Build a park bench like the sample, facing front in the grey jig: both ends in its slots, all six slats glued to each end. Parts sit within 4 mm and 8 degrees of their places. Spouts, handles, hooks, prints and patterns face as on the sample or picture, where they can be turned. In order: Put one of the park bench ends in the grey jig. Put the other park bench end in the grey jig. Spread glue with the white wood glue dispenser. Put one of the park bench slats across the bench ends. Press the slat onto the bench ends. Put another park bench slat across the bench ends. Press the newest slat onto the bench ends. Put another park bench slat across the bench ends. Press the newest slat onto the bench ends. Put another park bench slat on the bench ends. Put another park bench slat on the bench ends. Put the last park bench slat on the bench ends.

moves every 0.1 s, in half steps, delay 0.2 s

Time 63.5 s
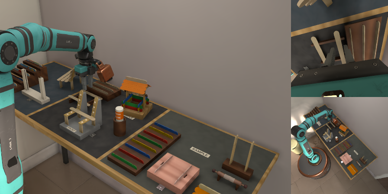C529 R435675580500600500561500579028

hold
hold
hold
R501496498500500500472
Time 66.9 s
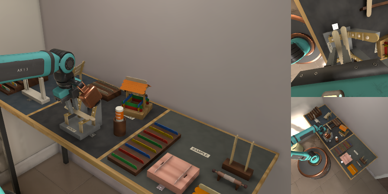C529 R433666512510599514560483578017

hold
hold
hold
R497500501
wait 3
R502512504501500498500
R505524508
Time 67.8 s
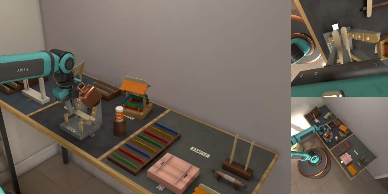C529 R433666512510599514560483578017

R505528508
R502518504
hold
R499502497500500500510
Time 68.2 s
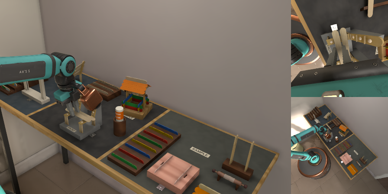C529 R434670513511598514560482578017

R499500497500500500506
hold
R498498499
R499498497
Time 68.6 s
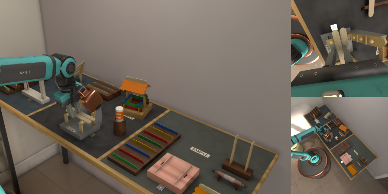C529 R434670513511598514560482578023

R504496486
R507494474
R508494469
R506498475
R504504486
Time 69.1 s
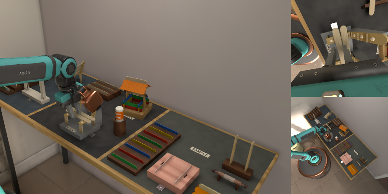C529 R435670512511598514560483578023

R502508494
hold
hold
hold
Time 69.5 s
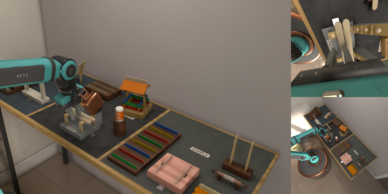C529 R436671508511598514560482578023

hold
hold
R499478502
R493458507498500499500
R474456533492500497500
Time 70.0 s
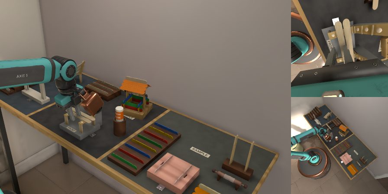C529 R436671508511598514560482578023

R455474559486500496505
R446494586484500495500
R446502596483502494500
R454506603484502495500
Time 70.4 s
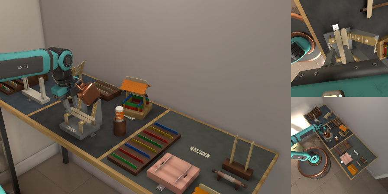C529 R431665515513599509560485579028

R462506606483502497500
R471506609483500497500
R477506611485500498500
R485506614486500496500
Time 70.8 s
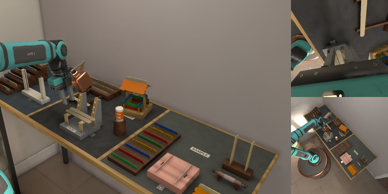C529 R423666533516599498561491579028

R490506614488502497500
R495506613488502497500
R499512606489500495500
R501526577492500497500
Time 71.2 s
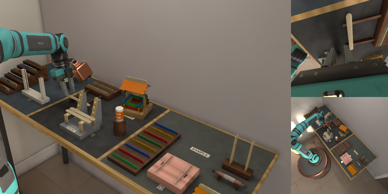C529 R420667553519598489561497579028

R502536542
R502530511
R503514499500500500500
hold
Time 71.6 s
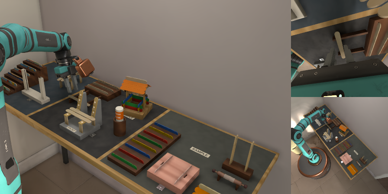C529 R420672566520597484561500579028

hold
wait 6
R500496496
hold
hold
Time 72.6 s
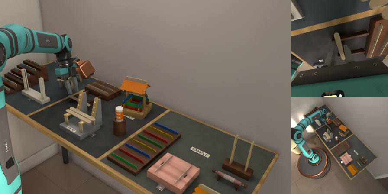C529 R421673566520597484561500579028

hold
R512512489
R523526479
R527538477500502500500
R518538483
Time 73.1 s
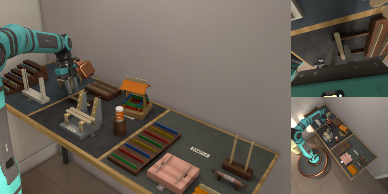C529 R421674566520597484561500579028

R509526489
R503512495
hold
hold
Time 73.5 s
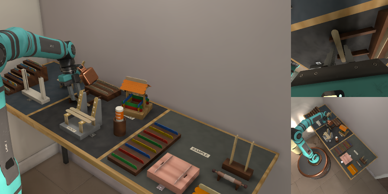C529 R425680563520597484562500579028

R499498497501500498472
hold
hold
hold
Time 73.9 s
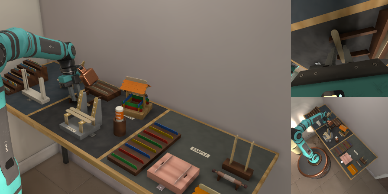C529 R425681563521597484562500579017

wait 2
R501470498
R499438497
R500402493
R500382486
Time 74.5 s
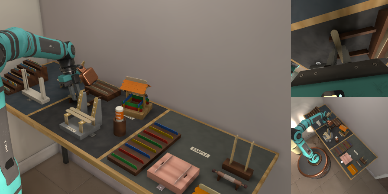C529 R425679563521596484562500579017

R502374471503500499500
R504376453504500498500
R507392429506500494500
R508414408507500493500
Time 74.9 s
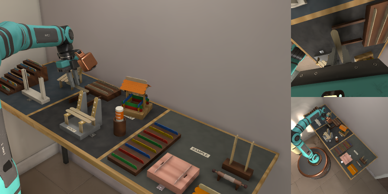C529 R425659560521597485562499579017

R510442390510500492500
R510466379511500490500
R512492373511500490500
R512510373511500490500
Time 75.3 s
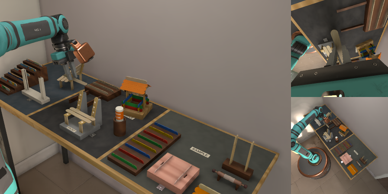C529 R427645544525596490561492579017

R510528376511500490500
R508540382511500490500
R507562396510500492500
R507580414507500493500
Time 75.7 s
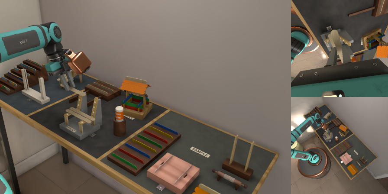C529 R429647522531595497561483578017

R506586442
R501576468
R499548487
hold
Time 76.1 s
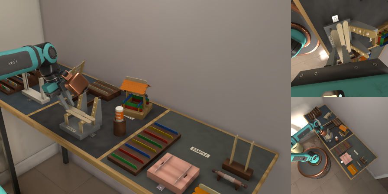C529 R431661508534594501560477577017

hold
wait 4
R499498502
hold
hold
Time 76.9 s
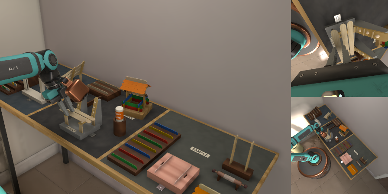C529 R431665507534594501560478577017

hold
R503514502
R506526506
R506528506
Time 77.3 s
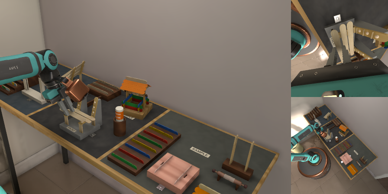C529 R431665507534594501560478577017

R502518504
hold
R498502499501500498510
R498500499500500500506
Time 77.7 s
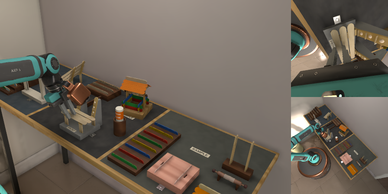C529 R432670508534594501560478577017

hold
hold
R500498496
R506496483
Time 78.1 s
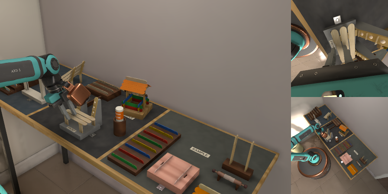C529 R432670508534594501560478577023

R512494470
R514494466
R510498473
R505504484
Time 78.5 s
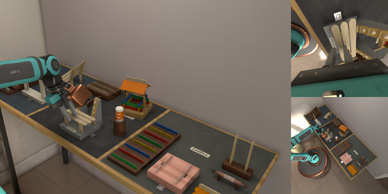C529 R433670505534594501560478577023

R502508494
hold
hold
hold
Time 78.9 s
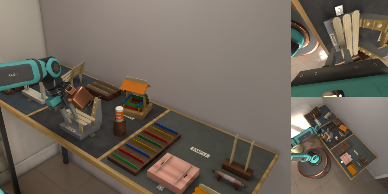C529 R434670503534594501560478577023

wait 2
R499478502
R494456510
R478452543
R463468581502500501491
R461488610500498504500
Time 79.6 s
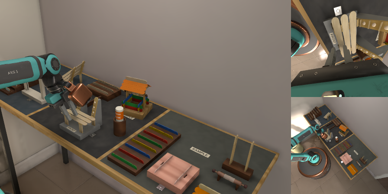C529 R434666504534594501560478577023

R470496623500498507500
R485498625501498510500
R496500625501500513500
R507500623500498514500
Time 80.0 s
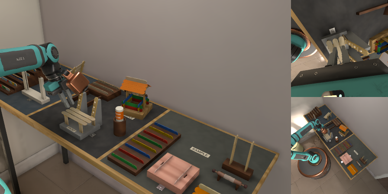C529 R428663522532595501560479577014

R515500623499498516500
R522498618499498516500
R528498617501498517500
R532498615501498517500
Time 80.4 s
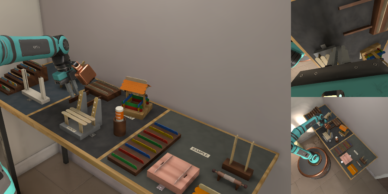C529 R429664544523597500561485578014

R533498613501498517500
R533498613501500517500
R534498611501500517500
R534500611501498517500
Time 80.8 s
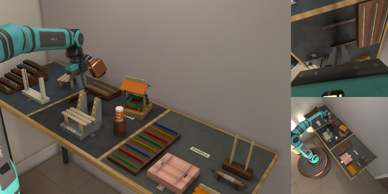C529 R434664565513599500561492579014

R534506607501498517500
R525522580501498513500
R513536546
R505530515
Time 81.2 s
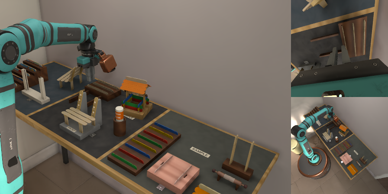C529 R440664585502600500561499579014

hold
hold
hold
hold
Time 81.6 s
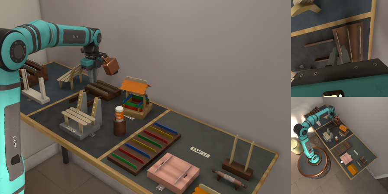C529 R441669589500600500561499579014

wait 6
R507514493
R513532487499500502500
R513546487
R508542491
R500528496
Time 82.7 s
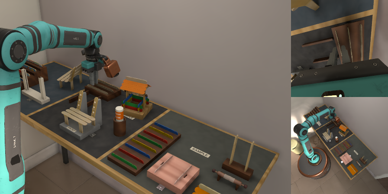C529 R442673588500600500561500579014

hold
hold
hold
R501498498500500500486
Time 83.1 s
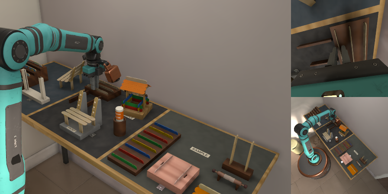C529 R443678588500600500561500579014

hold
hold
hold
hold
hold
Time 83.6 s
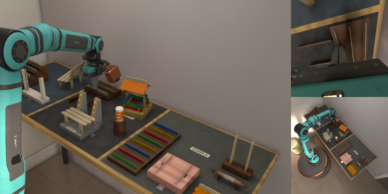C529 R443678588500600500561500579001

R499474497
R500450496
R499416490
R501398479
R501392458499500502500
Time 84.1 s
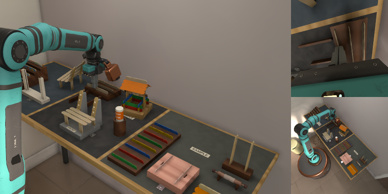C529 R443675588500600500561500579001

R501400434
R502418411496500502500
R502434395495500504500
R504454384495500504500
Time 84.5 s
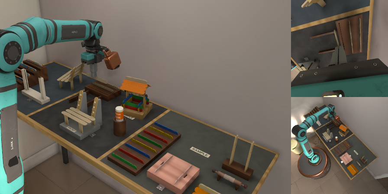C529 R443657582499600499561501579001

R502466381495500504500
R502476376495500504500
R502480376493500503500
R504484377493500503500
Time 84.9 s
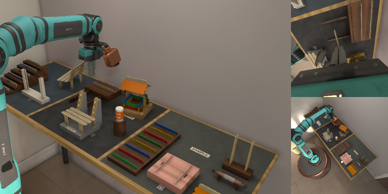C529 R444648563497600497561504579001

R502486381493500503500
R503488398495500504500
R501488420
R501492453
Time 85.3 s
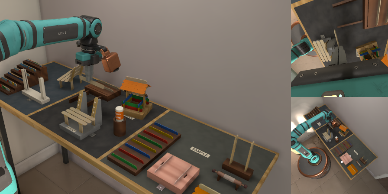C529 R445645541495600494561508579001

R499496478497500501500
hold
hold
hold
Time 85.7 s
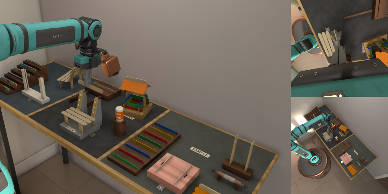C529 R445644531493600493561510579001

hold
hold
R489498479
R481502459
R473524445501500498500
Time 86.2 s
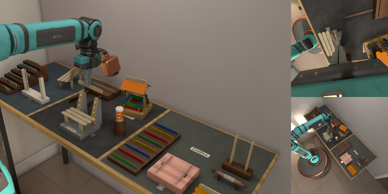C529 R445644531493599492561511579001

R473550445
R476580459501500498500
R484590473
R494580491501500498500
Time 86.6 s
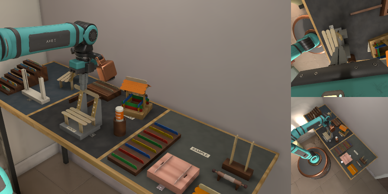C529 R441648523494600492561510579001

R503560502
R504534505500500500500
R502518504496500502500
R500508500494500506500
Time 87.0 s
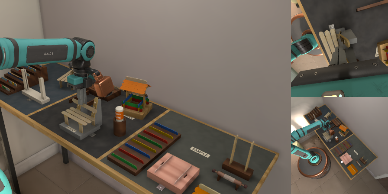C529 R440662521495600493561509579001

R500506500490500508500
R500504500488500511500
R500500500486500510500
R500498500490500508500
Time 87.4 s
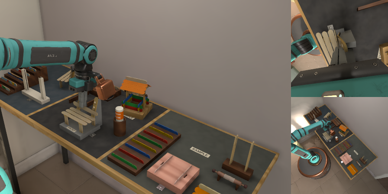C529 R440666521492599489561514578001

hold
hold
R498498499500500500511
hold
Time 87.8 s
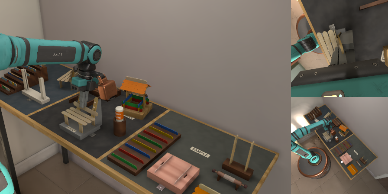C529 R441666521487598483560522577001

hold
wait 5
R498500499
hold
hold
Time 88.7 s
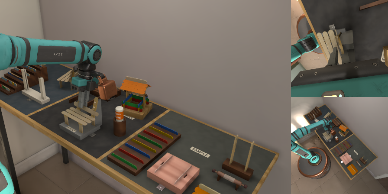C529 R440666521487598483560522577012

hold
R506478506
R510452514
R511418516
R505396518500500500503
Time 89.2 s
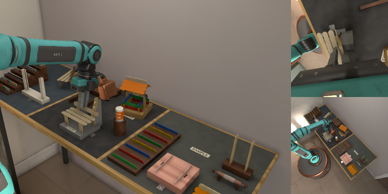C529 R441665522487598483560522577012

R502388534502500497500
R503398559505500496500
R506432589506500494500
R509466610508500495500
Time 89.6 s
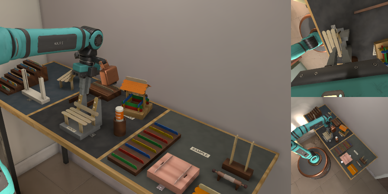C529 R442649526487598483560521577015

R509502621508500495500
R509522624509500494500
R509538621509500494500
R508546619509500494500
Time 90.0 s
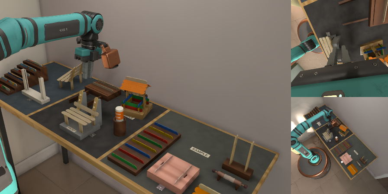C529 R444641543491599487560516578015

R507552616509500494500
R507554616510500495500
R507554616510500495500
R510554615510500495500
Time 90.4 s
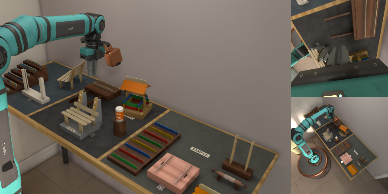C529 R445649565494599492561510579015

R509556612509500494500
R508558607509500494500
R506560577508500495500
R503556544
